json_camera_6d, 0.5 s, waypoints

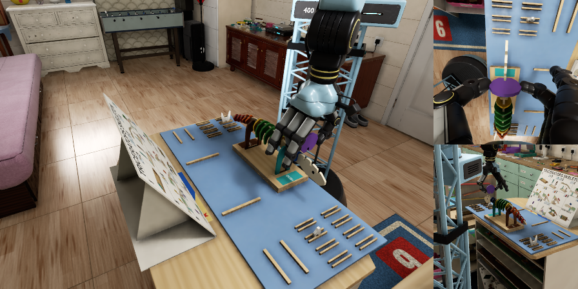R 240 -1 689, 1 83 56, -88 27 -39, 53, tips 0 -40 165, 30 95 176, 0 36 164, -30 100 175. Base. Camera 1348, -1 -83 -56
{"arm": {"position": [0.240, -0.001, 0.689], "rotation": [0.477, 0.486, -0.732, -0.879, 0.269, -0.394], "gripper": 0.053, "thumb": [0.000, -0.040, 0.165], "index": [0.030, 0.095, 0.176], "middle": [0.000, 0.036, 0.164], "ring": [-0.030, 0.100, 0.175]}, "base": [0.000, 0.000, 0.000]}

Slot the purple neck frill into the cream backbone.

{"arm": {"position": [0.240, 0.005, 0.694], "rotation": [0.476, 0.490, -0.731, -0.880, 0.269, -0.392], "gripper": 0.038, "thumb": [0.000, -0.034, 0.164], "index": [0.030, 0.095, 0.176], "middle": [0.000, 0.028, 0.161], "ring": [-0.030, 0.100, 0.175]}, "base": [0.000, 0.000, 0.000]}
